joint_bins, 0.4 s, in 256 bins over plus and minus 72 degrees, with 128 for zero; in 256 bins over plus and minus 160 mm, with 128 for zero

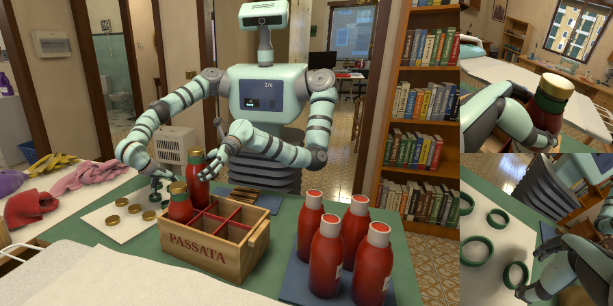R joints 69 38 -63 49 -116 123 14, 513 -212 63, 1 0 -100, -83 56 -1, 55, tips 12 5 104, 18 73 105, 4 73 105. L joints 43 10 -36 100 9 -80 140, 584 -35 208, 57 -70 -44, -78 -63 -1, 58, tips 12 -4 105, 16 -74 106, 3 -77 106. Torso joints 281. Base. Camera 1214 334 534, -86 -37 -36, -38 92 -3

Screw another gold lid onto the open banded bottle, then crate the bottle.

128 128 128 128 128 128 128 173 128 128 128 128 128 128 128 128 128 123 131 120 119 115 143 135 137 128 128 128 128 128 128 128 128 128 128 128 128 128
